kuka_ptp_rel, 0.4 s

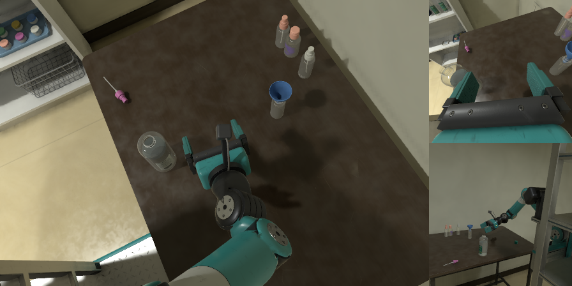R joints -14 46 105 -59 -5 125, 664 239 154, 11 91 -40, 99 -12 -1, 94. Torso joints 585. Camera 621 -12 807, 6 34 -94, 90 -43 -10

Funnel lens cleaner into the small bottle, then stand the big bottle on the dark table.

PTP_REL {A1 0.84, A2 2.75, A3 12.38, A4 -7.65, A5 1.72, A6 -18.67}
